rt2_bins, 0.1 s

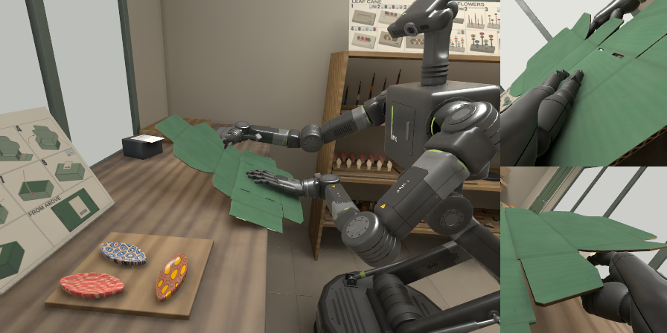R 708 -141 809, 30 60 -74, 33 67 67, 0, tips 33 78 95, 29 109 121, 6 40 64, -10 38 59, -22 37 55. L 507 -23 724, 69 -4 -72, -72 6 -69, 31, tips 55 -105 73, 29 -145 92, 5 -156 98, -18 -148 94, -40 -124 81. Base. Camera 506 849 1167, 6 -93 -35, -100 -8 4

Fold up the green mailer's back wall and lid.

0 126 129 130 128 129 130 255 128 128 128 128 128 128 128 128 128 128 128 128 128 128 128 125 129 128 128 139 128 175 128 128 128 128 128 128 128 128 128 128 128 128 128 128 128 128 128 128
